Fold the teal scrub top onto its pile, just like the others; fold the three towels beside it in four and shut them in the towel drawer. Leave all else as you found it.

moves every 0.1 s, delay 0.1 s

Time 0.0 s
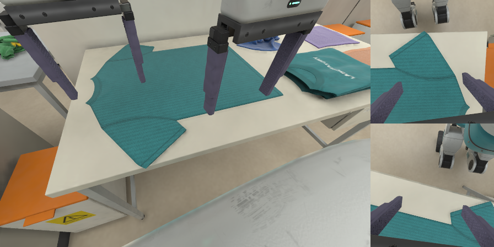C551 R526551306499600500408499460128e598480285 L458549314500600500409500460128e409500261 E476551

hold
E490496
E465485
E431470
E401458
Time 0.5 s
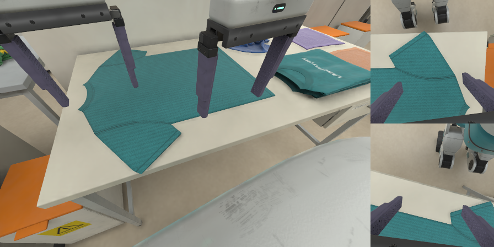C549 R520552307500600500412499453128e593480292 L451550311500600500412500453128e406501254 E472549

E385451
E389453
E411462
E446477
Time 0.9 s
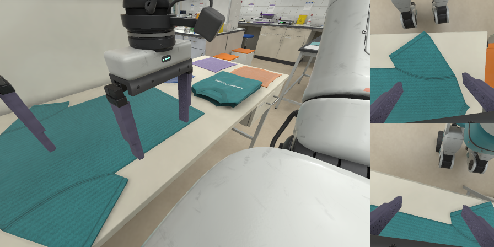C537 R483556307500600500442499418128e556485326 L420554279500600500443500418128e406505208 E445538

hold
hold
hold
hold
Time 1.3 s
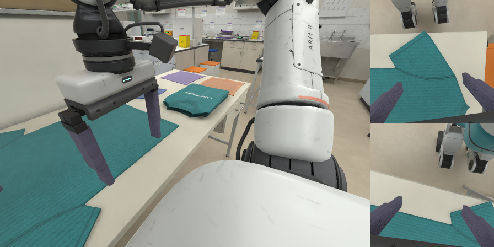C534 R473557304500600500454499411128e542486333 L414555267500600500454500411128e409506195 E437534

hold
hold
E502500
E514500
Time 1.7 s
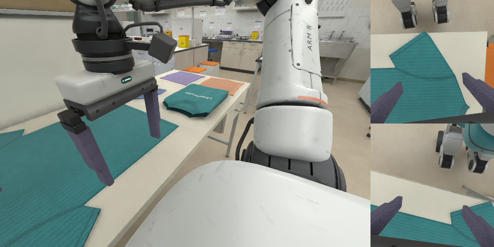C534 R473557304500600500454499411128e542486333 L414555267500600500454500411128e410506195 E437534

E536501
E565502
E594503
E620503
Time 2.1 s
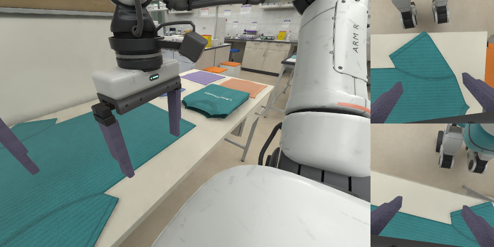C534 R486557307500600500439499421128e560486323 L423555282500600500439500421128e405506211 E447535

E641504
E657504
E666504
E668504
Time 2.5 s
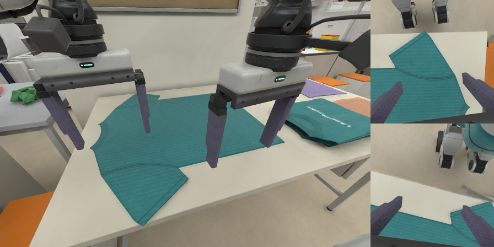C535 R534556300499600500404499470128e603485271 L467555316500600500405500470128e412506268 E482536

E662504
E650504
E632504
E609503
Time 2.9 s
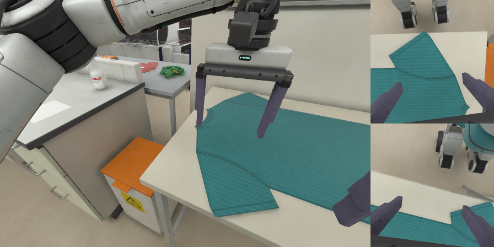C536 R571556260500600500408499539128e606485193 L531554315500600500408500538128e458506314 E522537

E581502
E549501
hold
hold
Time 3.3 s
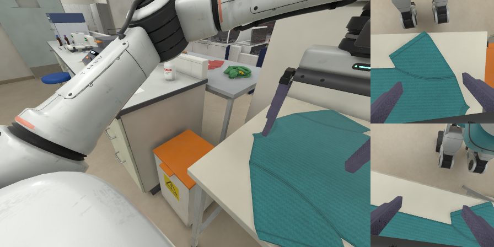C537 R578556234500600500426499567128e588485159 L558554299500600500426500567128e489505323 E542537

hold
hold
hold
hold
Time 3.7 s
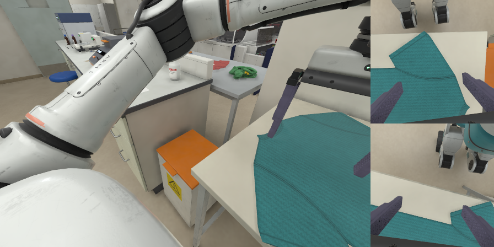C537 R578556233500600500427499569128e587485158 L559554298500600500427500568128e491505323 E543537

hold
B500500497
B500500491
B500500483
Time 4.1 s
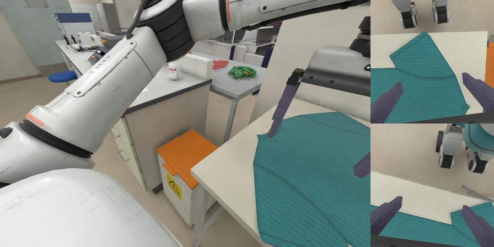C537 R578556232500600500427500569128e587485158 L559554298500600500427500568128e491505323 E543537

B500500475
B500500467
R500500499 L501500499 B500500460
B500500454
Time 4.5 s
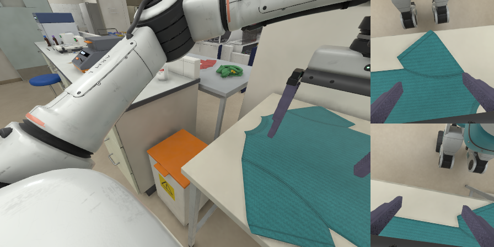C537 R578556232500600500427499569128e588485159 L559554298500600500427500568128e489505323 E543537

B500500448
B500500442
B500500436
B500500432
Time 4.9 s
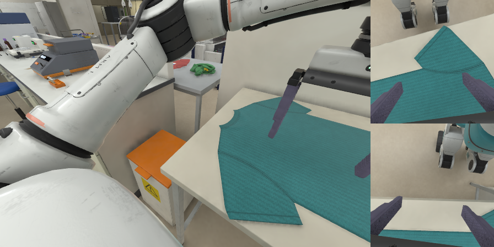C537 R578556232500600500427499569128e588485160 L559554298500600500427500568128e489505323 E543537

B500500428
B500500424
R500500499 B500500421
B500500419
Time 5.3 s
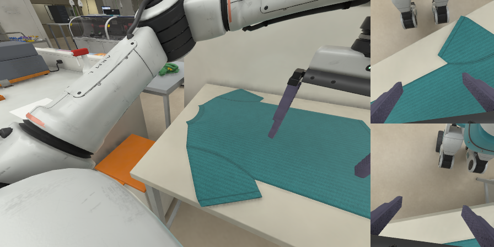C537 R578556232500600501427499569128e589485161 L559554298500600500427500568128e488505323 E543537

B500500418
B500500417
B500500418
B500500419
